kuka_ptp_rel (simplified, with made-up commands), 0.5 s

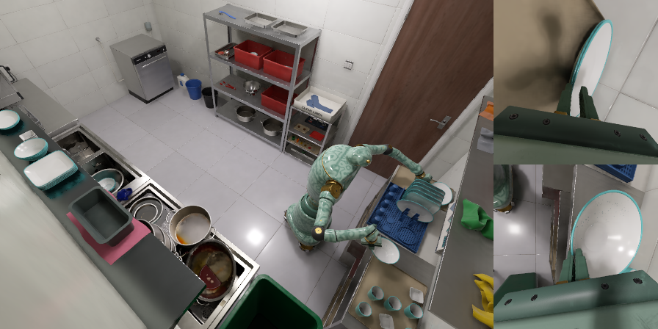R joints 64 77 -39 120 117 -100 137, 478 -351 986, 35 19 -92, 85 34 40, 2. L joints 77 60 -84 55 111 -18 -105, 693 557 845, 82 1 -57, 57 1 82, 15. Torso joints 254. Base. Camera 214 -1317 2499, -40 50 -76, 78 63 1

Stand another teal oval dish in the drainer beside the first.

R: PTP_REL {A1 0.04, A2 -0.07, A3 -0.01, A4 -0.07, A5 0.01, A6 -0.07, A7 0.01}
R: GRIP(0.0)
L: PTP_REL {A1 -0.59, A2 -1.22, A3 1.64, A4 -1.95, A5 1.63, A6 -1.00, A7 -2.13}
L: GRIP(0.2)
